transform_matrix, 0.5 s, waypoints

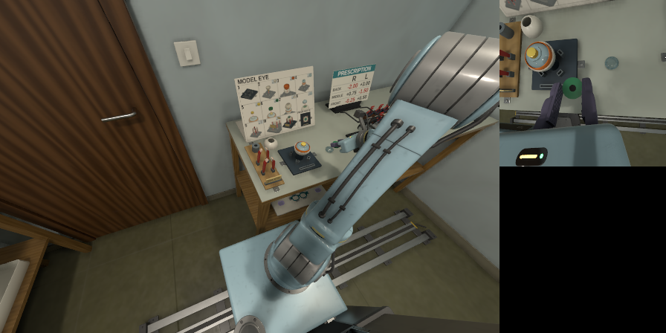R 355 -360 140, 72 11 -68, 16 -99 0, 30. Base. Camera 11 158 602, 59 -22 -78, -35 -94 0
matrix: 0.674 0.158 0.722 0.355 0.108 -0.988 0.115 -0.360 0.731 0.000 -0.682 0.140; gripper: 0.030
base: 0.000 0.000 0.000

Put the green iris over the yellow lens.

matrix: 0.677 0.161 0.718 0.402 0.109 -0.987 0.119 -0.270 0.728 -0.003 -0.685 0.131; gripper: 0.027
